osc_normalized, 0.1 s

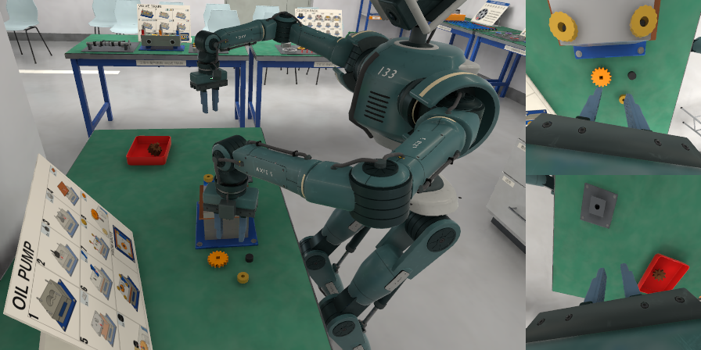R 514 -313 202, -1 0 -100, 88 47 -1, 27. L 491 197 97, 1 -1 -100, -95 31 -1, 40. Base. Camera 544 818 638, -16 -84 -52, -99 16 4

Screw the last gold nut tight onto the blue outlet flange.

[0.000, 0.000, 0.000, 0.000, 0.000, 0.000, 0.52, -0.031, 0.064, -0.053, -0.003, 0.003, 0.318, 0.27, 0.000, 0.000, 0.000]
